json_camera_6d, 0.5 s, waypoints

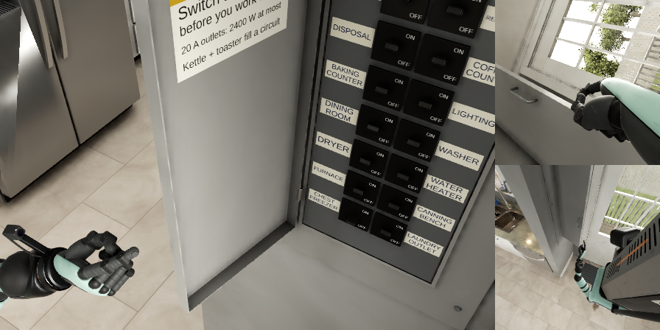R -167 93 736, 78 -62 -2, 36 47 -81, 0, tips 33 78 94, 26 110 122, 5 40 64, -11 38 58, -27 36 55. Base. Camera 1870, 1 -72 -70
{"arm": {"position": [-0.167, 0.093, 0.736], "rotation": [-0.511, -0.626, -0.589, 0.357, 0.469, -0.808], "gripper": 0.000, "thumb": [0.033, 0.078, 0.094], "index": [0.026, 0.110, 0.122], "middle": [0.005, 0.040, 0.064], "ring": [-0.011, 0.038, 0.058], "little": [-0.027, 0.036, 0.055]}, "base": [0.000, 0.000, 0.000]}

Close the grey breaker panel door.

{"arm": {"position": [-0.133, 0.022, 0.766], "rotation": [-0.402, -0.645, -0.650, 0.188, 0.636, -0.748], "gripper": 0.000, "thumb": [0.033, 0.077, 0.095], "index": [0.026, 0.110, 0.121], "middle": [0.005, 0.040, 0.064], "ring": [-0.011, 0.038, 0.058], "little": [-0.027, 0.036, 0.055]}, "base": [0.000, 0.000, 0.000]}
